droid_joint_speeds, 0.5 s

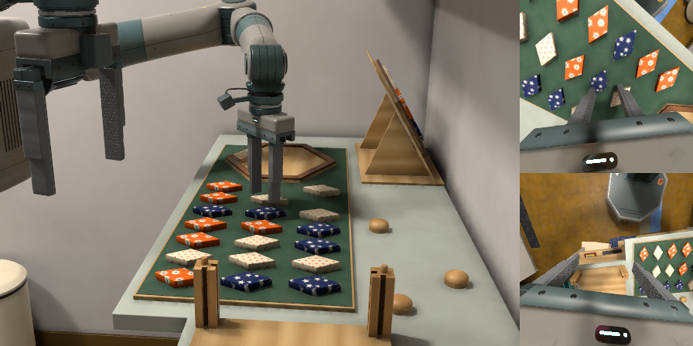R joints 120 46 -92 118 -62 98 -107, 475 -217 263, 0 0 -100, 0 100 0, 128. L joints 105 56 -107 120 -85 82 -60, 513 300 55, -1 1 -100, -84 53 1, 52. Torso joints 590. Base. Camera 940 -812 500, -35 88 -32, 93 37 0

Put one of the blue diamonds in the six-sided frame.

[0.00, 0.00, 0.00, 0.00, 0.00, 0.00, 0.00, 0.00, -0.02, -0.05, 0.02, -0.03, 0.00, 0.00, -0.10, 0.60, 0.000, 0.000, 0.000, 0.000]
